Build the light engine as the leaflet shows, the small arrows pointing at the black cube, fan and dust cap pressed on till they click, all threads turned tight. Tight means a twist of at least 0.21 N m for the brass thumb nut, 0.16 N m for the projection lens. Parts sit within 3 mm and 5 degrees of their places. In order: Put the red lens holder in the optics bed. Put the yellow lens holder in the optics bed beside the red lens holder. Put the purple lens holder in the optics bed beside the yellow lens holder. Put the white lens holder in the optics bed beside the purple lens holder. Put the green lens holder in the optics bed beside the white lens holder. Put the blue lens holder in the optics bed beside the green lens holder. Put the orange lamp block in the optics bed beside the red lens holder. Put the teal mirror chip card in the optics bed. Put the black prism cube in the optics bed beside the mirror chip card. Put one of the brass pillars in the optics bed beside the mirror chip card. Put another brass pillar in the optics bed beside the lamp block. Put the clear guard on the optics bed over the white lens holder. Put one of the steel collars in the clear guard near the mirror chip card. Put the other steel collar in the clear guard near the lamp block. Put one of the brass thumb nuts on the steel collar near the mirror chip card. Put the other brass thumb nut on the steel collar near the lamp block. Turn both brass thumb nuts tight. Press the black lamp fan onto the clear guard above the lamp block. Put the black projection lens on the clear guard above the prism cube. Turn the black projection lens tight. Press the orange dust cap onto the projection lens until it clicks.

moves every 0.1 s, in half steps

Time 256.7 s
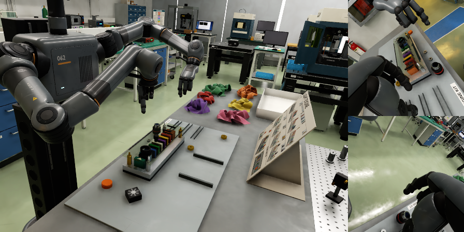C523 R477589478500600500486500599059t517495624i528596625m506544575r487540567e424576398 L518588521499600500527500596014t517475624i525433624m506456575r487460566e463522597

R497578504t500507500i499495500
R497584504500498500500t500504500i500496500
R497578504t500501500i500497500
R497570504t500507501i499490500m500500498r500500499
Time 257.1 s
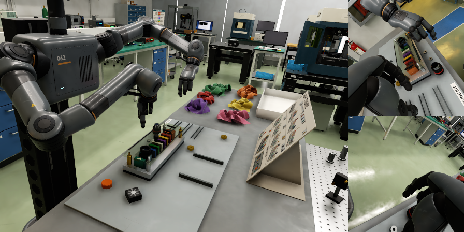C523 R476607479500600500485500599050t517500624i527590625m506544575r487540567e419583399 L518588521499600500527500596014t517475624i525433624m506456575r487460566e463522597

R498562501t500502500i500499500m500500499r500500501
R498556501t500508500i500495500m500500499r500500499
R500554500t500499500i500504500m500500501r500500501
R500546500i500503500
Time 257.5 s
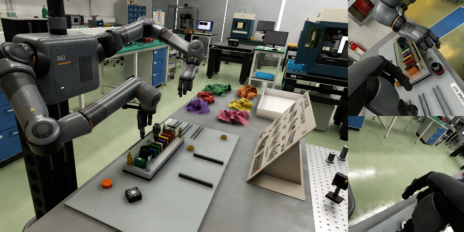C523 R476619479500600500485500599044t517505624i527587625m506544574r487540567e416588400 L518588521499600500527500596014t517475624i525433624m506456575r487460566e463522597

R500534500t500497500
R497522499
hold
R500500500
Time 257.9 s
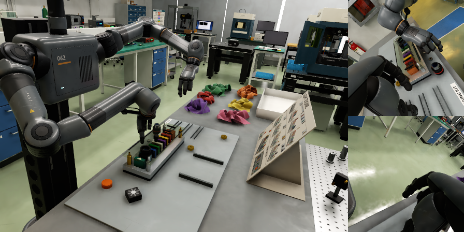C523 R476623479500600500485500599048t517503624i527589625m506544575r487540567e415590400 L518588521499600500527500596014t517475624i525433624m506456575r487460566e463522597

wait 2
R502502499
R504508500
R506514499
R506516499
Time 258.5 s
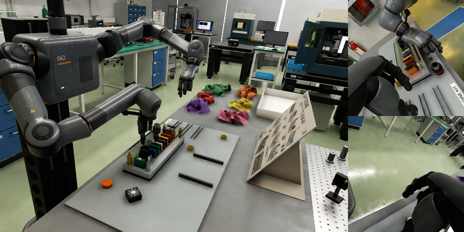C523 R477624479500600500485500599048t517503624i527589625m506544575r487540567e415590400 L518588521499600500527500596014t517475624i525433624m506456575r487460566e463522597

R504516498499502498500
R500512500
R496506500
R494506501
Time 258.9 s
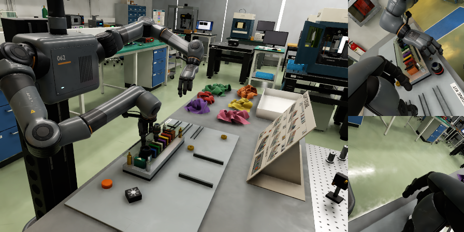C523 R478626479501600500486500599048t517502624i527589625m506544575r487540567e415590401 L518588521499600500527500596014t517475624i525433624m506456575r487460566e463522597

R490506503
R487506504503500501500
R483504506
R481504507t503504500
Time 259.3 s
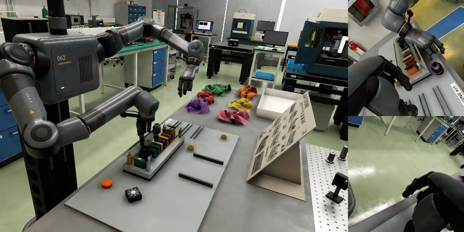C523 R475627480501600500486500599051t515500623i527589625m506544575r487540567e413591400 L518588521499600500527500596014t517475624i525433624m506456575r487460566e463522597

R483504506
R486504507t503505500
R489498505
R495492503t501504500i500499499
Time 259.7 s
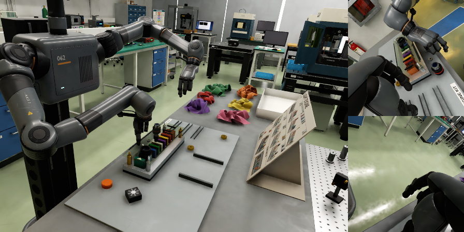C523 R472627481501600500486500599046t518504623i527589625m506544575r487540567e412592400 L518588521499600500527500596014t517475624i525433624m506456575r487460566e463522597

R498482496t500504495i500494491
R500480491500502500500t499509487i499489484
R503484483500506500500t499510485i499490486
R507492474500510500500t499509489i499490492
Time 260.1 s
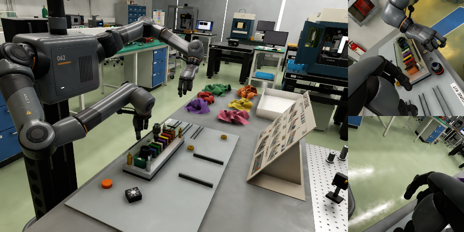C523 R472623479501600500488500599031t518513613i527578611m506544575r487540567e411591398 L518588521499600500527500596014t517475624i525433624m506456575r487460566e463522597

R508498467500512500500t500509495i499491498
R509502464500514500500t500501499i500498499r500500499
R506504468500512500500t500500499i500499500
R505504475500510500500t500503500i500498500
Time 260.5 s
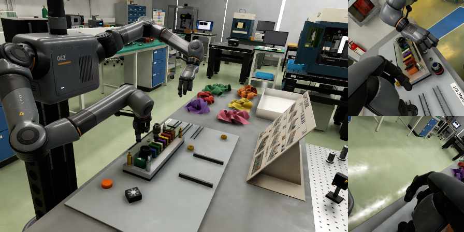C523 R474623473501600500497500600022t517519608i526572609m506544575r487540567e407591395 L518588521499600500527500596014t517475624i525433624m506456575r487460566e463522597

R504502485t500504500
Rt500504500
Rt500502499i500497499
R500500500t500499500i500499500
Rt500499500i500499500
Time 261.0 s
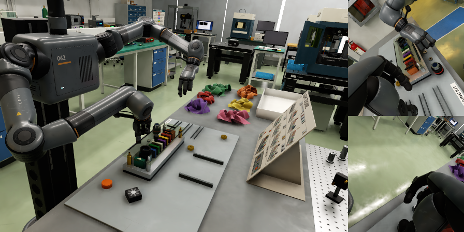C523 R475623470501600501500499600017t517523607i526568608m506544575r487540566e406591394 L518588521499600500527500596014t517475624i525433624m506456575r487460566e463522597

R502500499500502496500
R502500499501506488500
R503502496499508480500t500503499i500497499m500500499r500500499
R504502496500510473500t500504499i500496499m500500497r500500497
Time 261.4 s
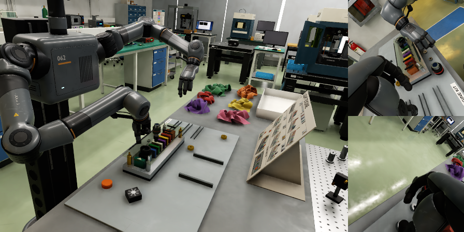C523 R476624470509600500503499600017t517522607i526568609m506544575r487540566e403592393 L519588521499600500527500596014t517475624i525433624m506456575r487460566e463522597

R504502496500512469500t500500501i500500501m500500499r500500499
R505502497500514469500t500500501i500502501m500500501r500500502
R505502497502514468500t500501501
R505504497501514466500
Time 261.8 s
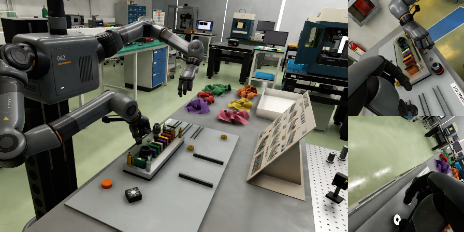C523 R478624469532595499513497599015t517524608i526567609m506544574r487540566e393595391 L518588521499600500527500596014t517475624i525433624m506456575r487460566e463522597

R505504497499514467500
R505504497500512469500
R505504497500512469500
R507506496500512469500
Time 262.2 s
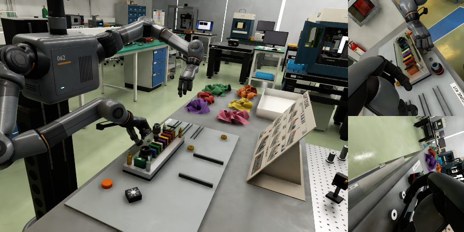C523 R480624468553585495521492597014t517525608i526568609m506544575r487540567e382600393 L518588521499600500527500596014t517475624i525433624m506456575r487460566e463522597

R505510497500512473500
R504518498500508478500
R500524500500504487500
R500526500t500501500i500499500
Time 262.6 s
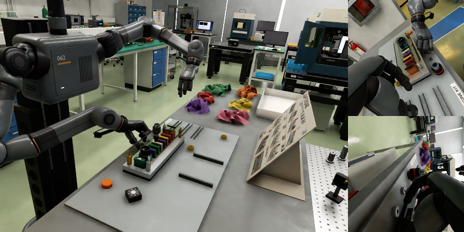C523 R481627467565576492526488596014t517525608i526568609m506544575r487540567e373605398 L518588521499600500527500596014t517475624i525433624m506456575r487460566e463522597

R502522499t500502499i500498499r500500499
R500516500t500501500i500499500
R500510500t500501499i500499499
Rt500503499i500497499m500500497r500500498
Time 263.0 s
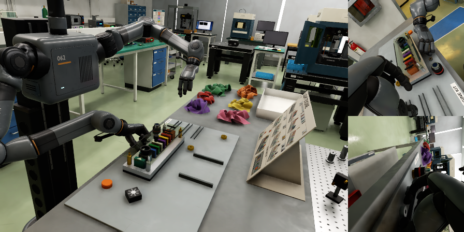C523 R482630468566575492526488596012t517527608i526566608m506544575r487540566e372606399 L518588521499600500527500596014t517475624i525433624m506456575r487460566e463522597

Rr500500497
Ri500498500m500500497r500500497
Rt500502500i500498500m500500497r500500497
Ri500498500m500500497r500500497
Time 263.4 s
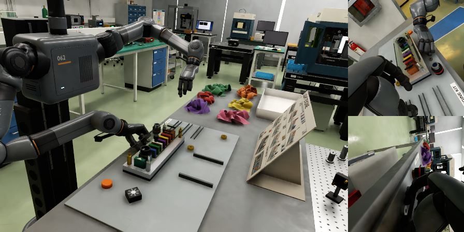C523 R482630468566575492526488596008t518529607i526565608m506544571r487540563e372606399 L518588521499600500527500596014t517475624i525433624m506456575r487460566e463522597

Ri500497500m500500497r500500497
Rt500501500m500500497r500500497
Rt500502500m500500497r500501498
Ri500497500m500500497
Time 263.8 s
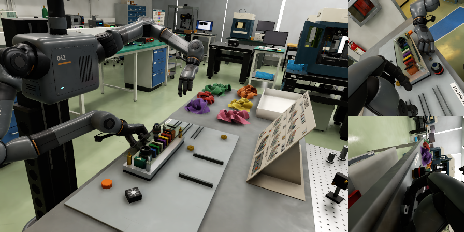C523 R482630468565575492526488596006t518531607i525563608m506544567r487541559e372606399 L518588522499600500527500596014t517475624i525433624m506456575r487460566e463522597

Rr500501499
Rr500501499
Rt500502499i500497499
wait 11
R496504497501496506500
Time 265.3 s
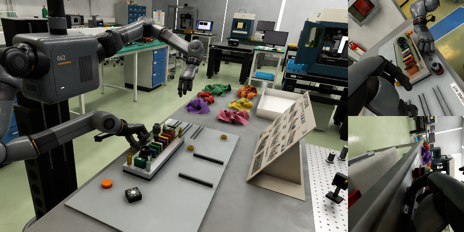C523 R482630468565575492526488596004t517532606i525562608m506544565r487542558e372606399 L518588521499600500527500596014t517475624i525433624m506456575r487460566e463522597

R494504496500492513500
R492504497501486520500i500497500
R491504500502484526500
R491504500500484531500t501502500
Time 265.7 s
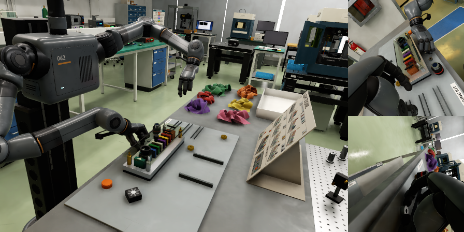C523 R480631468556583498519490598004t517532606i525561608m506544565r487542558e379600392 L518588521499600500527500596014t517475624i525433624m506456575r487460566e463522597

R492506502499484534500
R492506502499486534500
R490506503500486536500t501503499i500498499
R491506504500488536500
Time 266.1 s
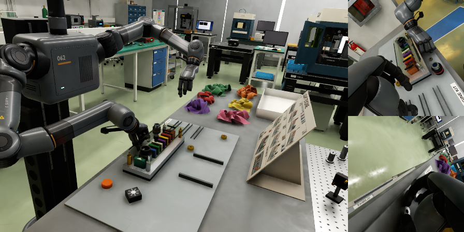C523 R478632469531595502509494599004t517532607i525561608m506544565r487542558e391593389 L518588521499600500527500596014t517475624i525433624m506456575r487460566e463522597

R491504504497488535500
R491504504496488533500
R493504504495488531500
R496502504496490529500t501502500i500498500
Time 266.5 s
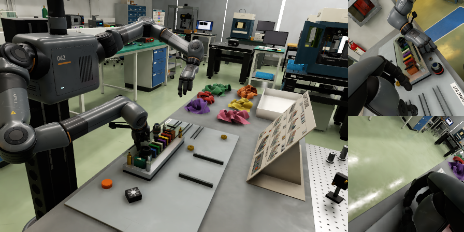C523 R476632469508600501502499600003t517532606i525561608m506544565r487542558e402589390 L518588521499600500527500596014t517475624i525433624m506456575r487460566e463522597

R497502504497494521500t501503500
R496500502499496512500
hold
R498500501500500500500
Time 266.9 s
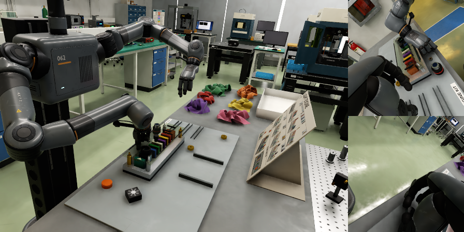C523 R475633470501600500499500600000t518535606i525559608m506544565r487542558e406588392 L518588521499600500527500596014t517475624i525433624m506456575r487460566e463522597

Rm500500501r500500501
Rm500500502
Rt499497501i500502501m500500503r500499503
Rt499493501i500506501m500500506r500499505
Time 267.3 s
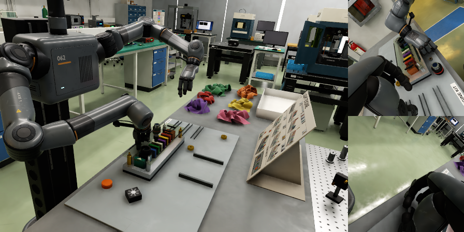C523 R475632470501600500500500600001t518534607i525559608m506544568r487541560e406588392 L518588521499600500527500596014t517475624i525433624m506456575r487460566e463522597

R500500500t500490501i501508501m500500506r500498507
Rt500491501i501508501m500500506r500499505
Rt500493501i501506501r500500503
Rt499495501i500505501
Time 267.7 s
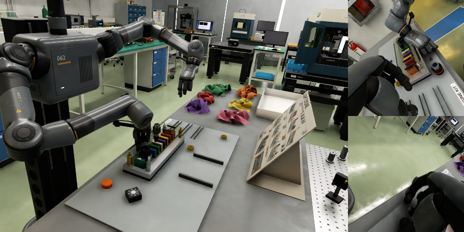C523 R475632470501600501500499600014t518525607i526567609m506544574r487540566e406588392 L518588521499600500527500596014t517475624i525433624m506456575r487460566e463522597

R503500501500500496500r500500501
R505500502501498488500
R506500504505496482500t500501500i500499500
R508500503505496479500t501505499i500495499m500500497r500500497
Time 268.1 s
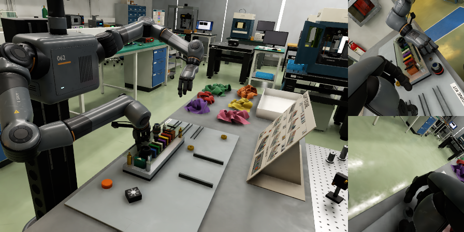C523 R476632470510599503498498600017t517523608i526569609m506544575r487540567e405588391 L518588521499600500527500596014t517475624i525433624m506456575r487460566e463522597

R508500503504496480500
R508500503504498485500m500500497r500500497 L500500500
Rt500502499i500498499m500500497r500500497
R501500502500500496500t500502500m500500497r500500497
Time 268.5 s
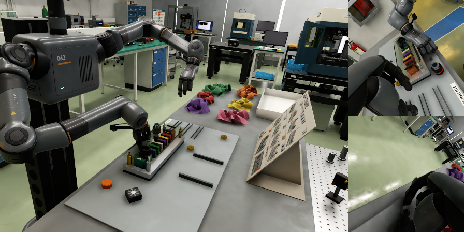C523 R478632471519598505496496600009t518528607i526564608m506544570r487540563e402590391 L518588521499600500527500596014t517475624i525433624m506456575r487460566e463522597

R500500500499500498500i500498500m500500497r500500497
Rt499499501i500500502m500500505r500500505
Rt499503501i499497502
Ri499496501
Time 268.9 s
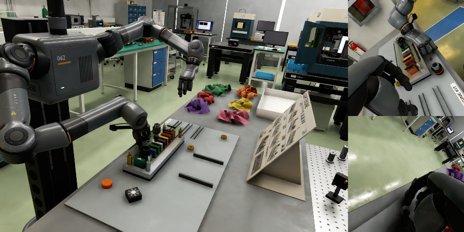C523 R478632471519598504496496600007t517530608i525562609m506544574r487540566e402590391 L518588521499600500527500596014t517475624i525433624m506456575r487460566e463522597

Rt500504500i500495500
Rt500498500i500499500
Rt501500499i500498499m500500499r500500499
Rt501502498i500497498m500500497r500500497
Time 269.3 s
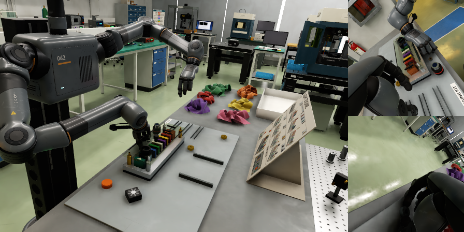C523 R478632471519598504496496600006t517530608i525561609m506544575r487540567e402590391 L518588521499600500527500596014t517475624i525433624m506456575r487460566e463522597

hold
Rt500504499i500497499m500500497r500500497
Rt500502500i500498500m500500497r500500497
Rm500500497r500500497
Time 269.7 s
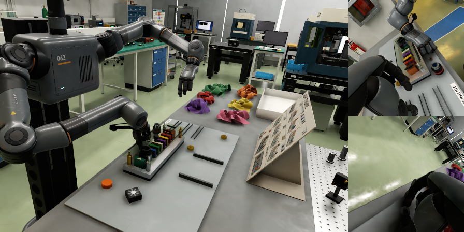C523 R478632471519598504496496600005t517531607i525560608m506544571r487540563e402590391 L518588521499600500527500596014t517475624i525433624m506456575r487460566e463522597

Rm500500497r500501498
Rm500500499
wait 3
R500498500
R500494500
R500488500
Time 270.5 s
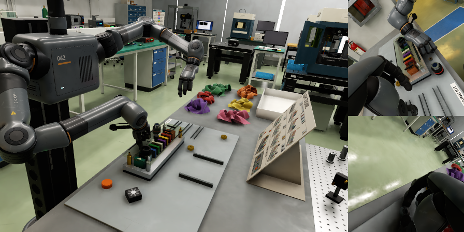C523 R478631471519598504496496600005t517531607i525560609m506544569r487541561e402589390 L518588521499600500527500596014t517475624i525433624m506456575r487460566e463522597

R498484501
R498486501t500502499i500498499
R500490500
hold
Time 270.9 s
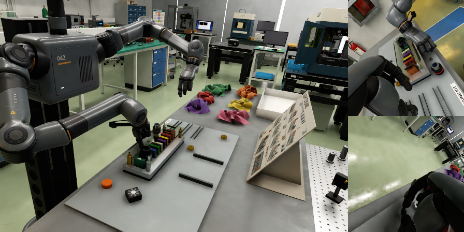C523 R478629471519598504496496600004t517531607i525559609m506544569r487541561e402589390 L518588521499600500527500596014t517475624i525433624m506456575r487460566e463522597

R500498500
hold
hold
R500488500
R500474500
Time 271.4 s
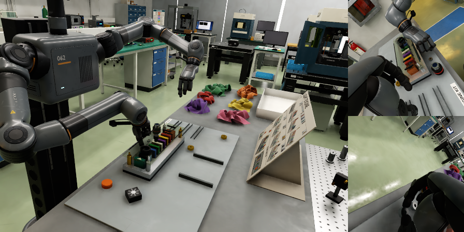C523 R478627471519598504496496600004t517531607i525559609m506544569r487541561e403588390 L518588521499600500527500596014t517475624i525433624m506456575r487460566e463522597

R500462500
R499454498
R501448497
R502448495500502500500i500497499
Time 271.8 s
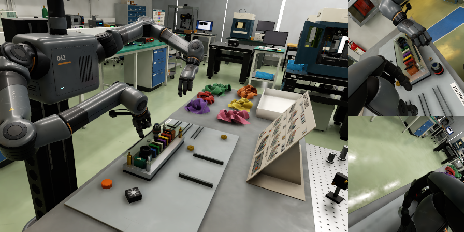C523 R478617470520598504496496600004t517531607i525559609m506544569r487541561e404585388 L518588521499600500527500596014t517475624i525433624m506456575r487460566e463522597

R505454479500506500500
R510464457500510500500t501503499
R517474431499516498500m500500499
R523482411500522496500r500500499
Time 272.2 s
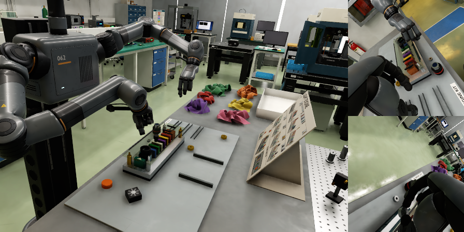C523 R480610462520598502504497600004t517531607i525559609m506544568r487541561e402581385 L518588521499600500527501596014t517475624i525433624m506456575r487460566e463522597

R524488401500524496500
R524490399499524498500
R525490398498524496500
R526492400498524496500i500497498m500500499
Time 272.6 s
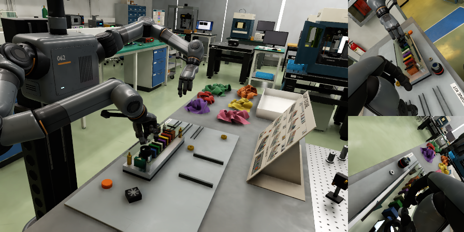C523 R486607437524597498524496597004t517531607i525559609m506544568r487541560e393578379 L518588521499600500527500596014t517475624i525433624m506456575r487460566e463522597

R526496404498524496500t500504499
R523500412498522496500
R516506434499516498500r500501499
R510508457499512498500
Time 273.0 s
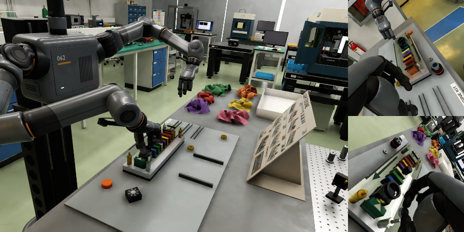C523 R490607422525597495536496593004t517531608i525559609m506544567r487541560e388576377 L518588521499600500527500596014t517475624i525433624m506456575r487460566e463522597

R505504479i500496499m500500499
hold
R500500500r500500499
hold
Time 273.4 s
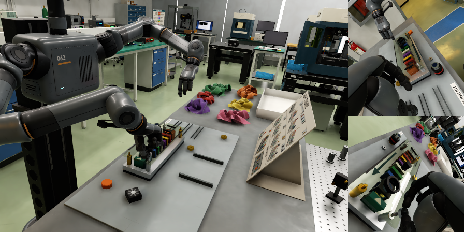C523 R491608419525597493539496592004t517531608i525559609m506544566r487542558e387576377 L518588521499600500527500596014t517475624i525433624m506456575r487460566e463522597

Ri500496498
R500502500498500501500m500500499
R500502500496500502500
R500504500
R499506503498500501500
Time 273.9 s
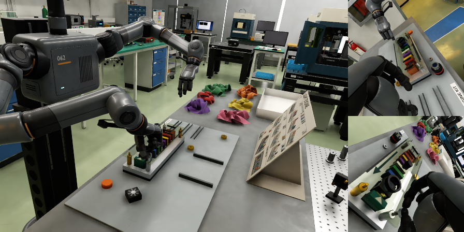C523 R491608419524597492539498592004t517531608i525559609m506544565r487542558e388576377 L518588521499600500527500596014t517475624i525433624m506456575r487460566e463522597

R498508501498500501500
R500508500t501505498
R500508500
R500506500
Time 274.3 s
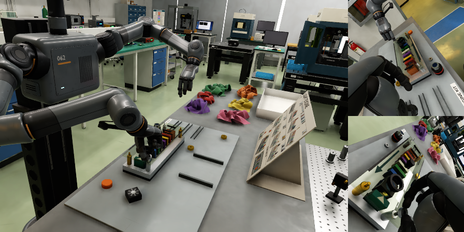C523 R491610419524597491539499592003t517531608i525558609m506544565r487542558e388576377 L518588521499600500527500596014t517475624i525433624m506456575r487460566e463522597

hold
hold
hold
R500498500
R500494500
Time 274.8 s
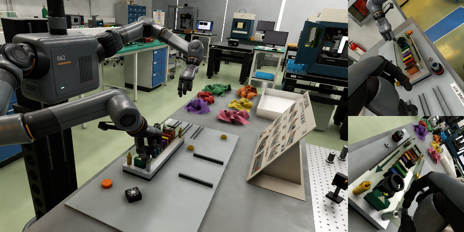C523 R491611419524597491539499592003t517531608i525558609m506544565r487542558e388576377 L518588521499600500527500596014t517475624i525433624m506456575r487460566e463522597

R500490500
R500490500
R500490500
R500492500
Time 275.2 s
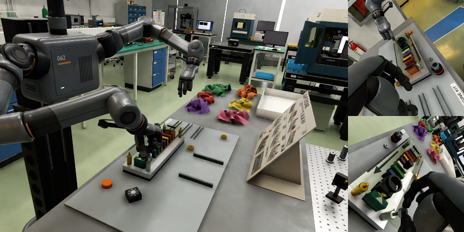C523 R491609419524597491539499592003t517531608i525558609m506544565r487542558e388575377 L518588521499600500527500596014t517475624i525433624m506456575r487460566e463522597

hold
hold
hold
R498498501492500497500
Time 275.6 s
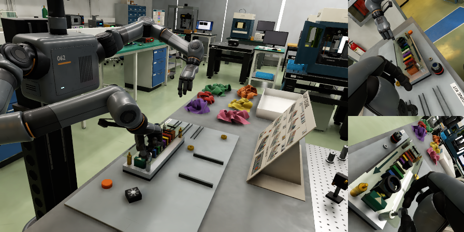C523 R491608419524597491539499592003t517531608i525558609m506544565r487542558e388575377 L518588521499600500527500596014t517475624i525433624m506456575r487460566e463522597

R497498504486500494500
R497498504483500493500
R497498504484500495500
R498498501489500496500
